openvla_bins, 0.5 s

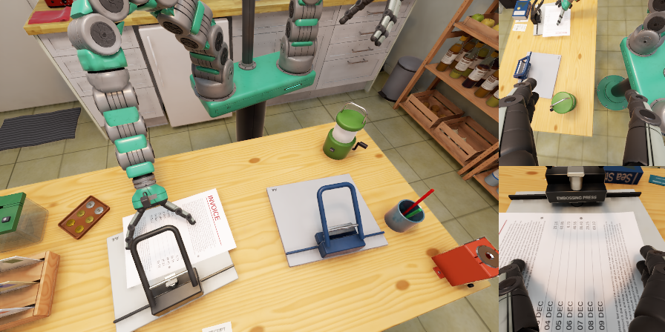R -254 198 668, 26 96 12, -91 28 -30, 126, tips 0 -91 136, 12 88 138, -12 87 138. L 301 -376 624, -54 67 50, -31 -71 62, 126, tips 0 75 145, 12 -74 147, -12 -74 147. Camera 1487, 3 -59 -81

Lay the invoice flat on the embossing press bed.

113 142 118 129 124 121 255 128 129 129 128 128 128 128 128 128 128 128 128 128 128 128 255 128 128 128 128 128 128 128 128 128
